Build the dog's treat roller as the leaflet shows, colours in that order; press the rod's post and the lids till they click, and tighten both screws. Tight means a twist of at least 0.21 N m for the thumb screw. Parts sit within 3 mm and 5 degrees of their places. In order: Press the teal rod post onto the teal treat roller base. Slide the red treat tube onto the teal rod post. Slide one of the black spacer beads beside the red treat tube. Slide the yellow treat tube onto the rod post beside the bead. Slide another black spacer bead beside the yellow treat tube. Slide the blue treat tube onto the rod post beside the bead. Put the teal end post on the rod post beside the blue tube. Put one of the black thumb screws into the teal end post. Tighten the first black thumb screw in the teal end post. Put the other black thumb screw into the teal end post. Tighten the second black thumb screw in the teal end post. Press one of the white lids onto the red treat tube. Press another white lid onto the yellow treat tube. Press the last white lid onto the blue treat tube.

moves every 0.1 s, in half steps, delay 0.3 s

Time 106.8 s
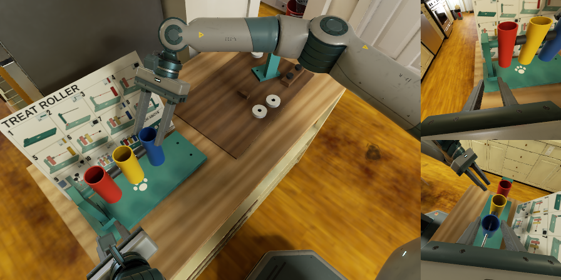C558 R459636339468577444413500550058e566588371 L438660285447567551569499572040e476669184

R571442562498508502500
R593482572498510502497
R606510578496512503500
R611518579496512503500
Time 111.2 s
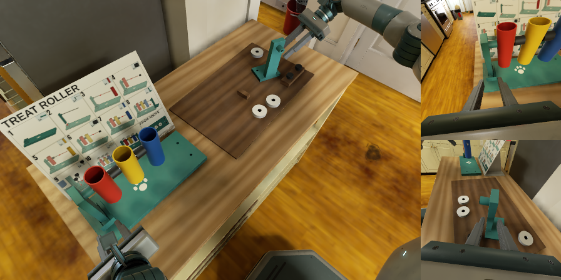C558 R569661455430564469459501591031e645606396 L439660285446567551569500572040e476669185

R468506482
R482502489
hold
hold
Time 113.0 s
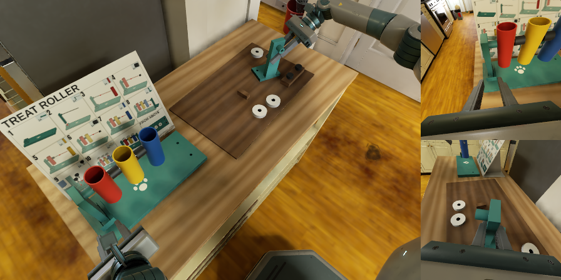C558 R558664450430565470460500592019e646607396 L439660285446567551569500572040e476669185

R501476496
R499454494
R487428484500506502500e524464499
R472418469500512502500e542454498
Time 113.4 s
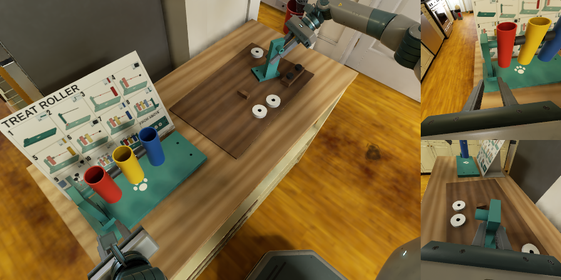C558 R558664450430565469460500592019e647607396 L439660285446567551569500572040e476669185

R451430446500520500500
R433452427500528500500
R419470416500532500500
R414476410500534502500
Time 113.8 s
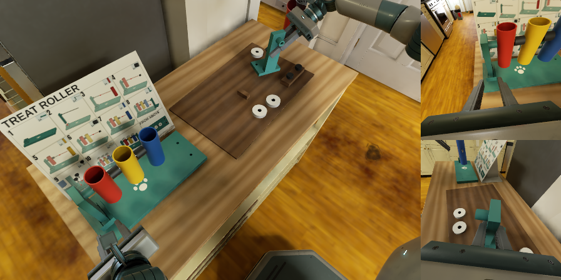C558 R555653447429565473465500593019e651602396 L439660285446567551569500572040e476669184

R414478408500536502500
R414484408498536502500
R421488415498532502500e478450502
R429494424498528502500e458442506
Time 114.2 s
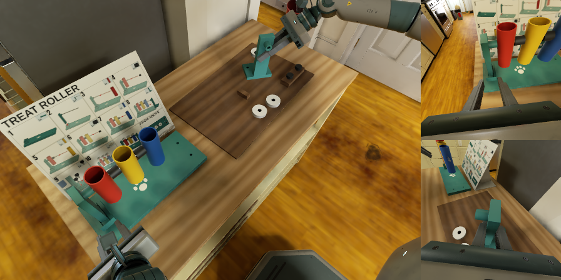C558 R541648433425565488484500599019e662596394 L439660285446567551569500572040e476669185

R436498433500526500500e450438505
R443502435500524500500
R445506435500524500500e444478506
R445508435498524500500e445516510
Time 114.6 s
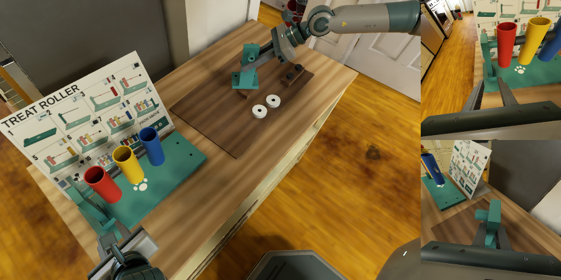C558 R527647419424565503504500600019e660588394 L438660285446567551569500572040e476669185

R438514430498528500500e431542513
R427516424500532502500e409548513
R419518416500534502500e386544509
R416516412501536504500e364536501
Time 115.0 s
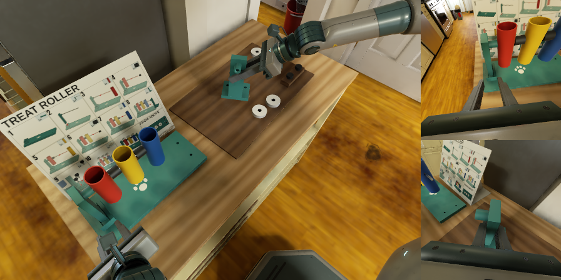C558 R515649406426566516521500598019e648585396 L438660285446567551569500572040e476669184

R418518410500536502500e350532492
R420520411500538502500e340530481
R420520411500536502500e333528468
R420520411500536502500e333528456
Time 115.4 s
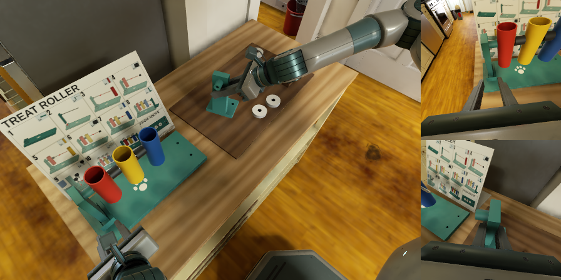C558 R502653393430565529539500592019e632591397 L438660285446567551569500573040e476669185

R422522409500536500500e330528442
R427518414500534500500e341524432
R450510440500524500500
R480504469
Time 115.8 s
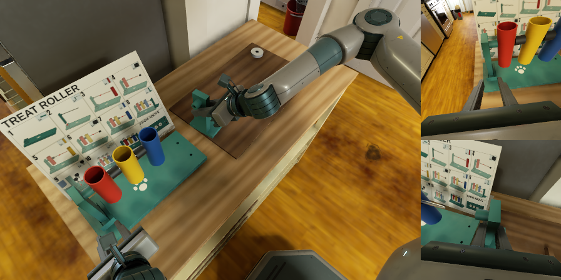C558 R487657377438565544558500581019e604595392 L438660285446567551569500573040e476669184

hold
R506498501
hold
hold
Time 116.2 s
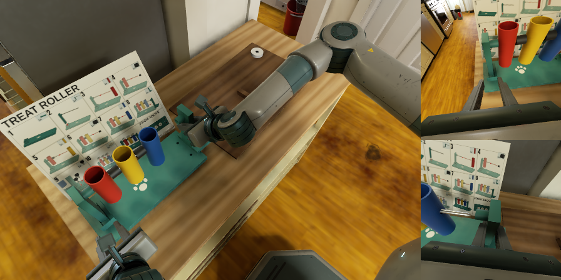C558 R479659367445565553569500572019e583598383 L438661284447567551569499573040e476669185

hold
R502498500
R502498502
hold
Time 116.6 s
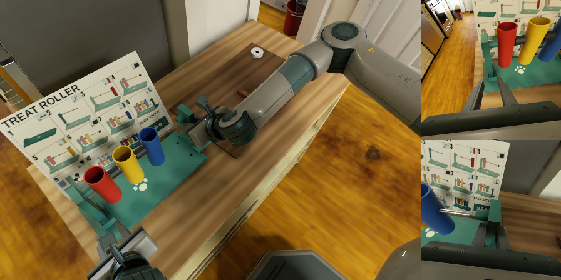C558 R479659368445565552569500573019e583599383 L438660285446567551569499572040e476669185

hold
R504498501
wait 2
R499500494
R494502491
R492504491
R497506494
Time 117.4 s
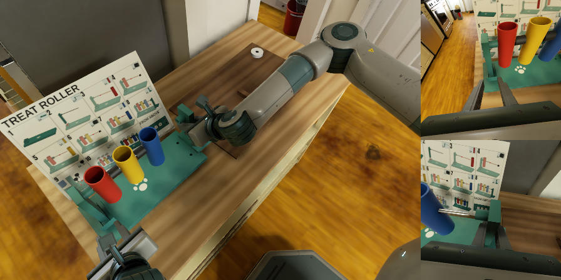C558 R479660368445565552569500573019e583599383 L438660285446567551569499572040e476669185

hold
hold
hold
R502500500500500500500
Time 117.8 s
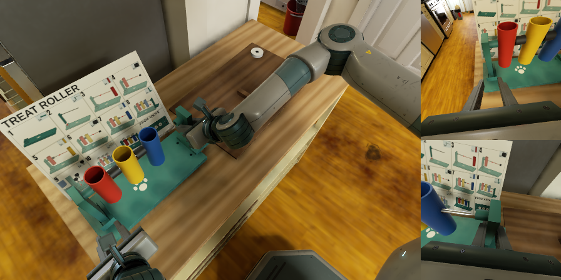C558 R477661367445565552569500573019e581600382 L438660285446567551569499572040e476669185

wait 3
R499500496
R497498494
R494498491
R494498489
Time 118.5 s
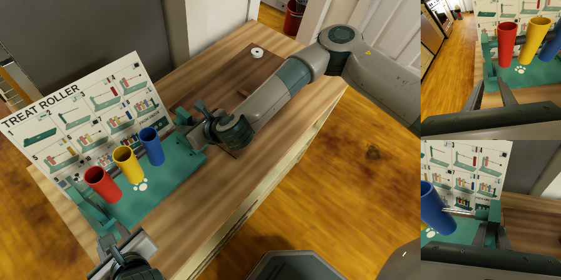C558 R477661367444564553569500573019e581600382 L438660285446567551569499572040e476669185

R494498489
R493498487
R494498489
R494498491
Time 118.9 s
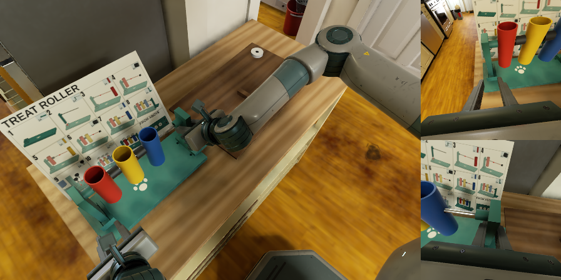C558 R476661366445564553569499573019e579600381 L438660285446567551569499572040e476669185

R494498491
R494498491
hold
hold
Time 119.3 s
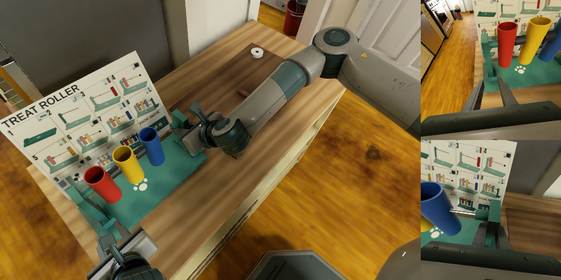C558 R475661364445564553569500573019e578600380 L438660285446567551569499572040e476669185

hold
R494498491
R486496482
R479496473
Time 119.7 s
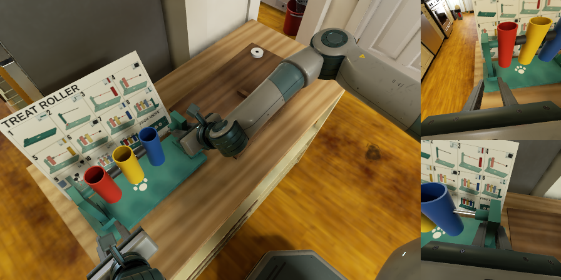C558 R474661362445564553569500573019e576601379 L438660285446567551569499572040e476669185

R477496474
R477496474e472498479
R479496475e474496481
R484498479
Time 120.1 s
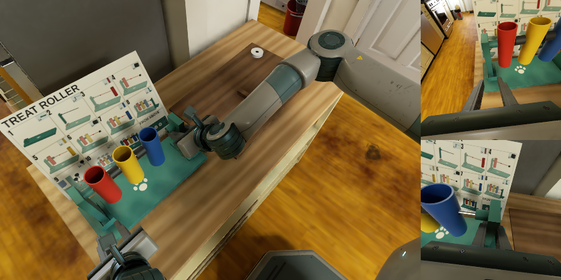C558 R471661360445565552569500573019e574601377 L438660285446567551569499572040e476669185

R489498486
R494498491
hold
hold
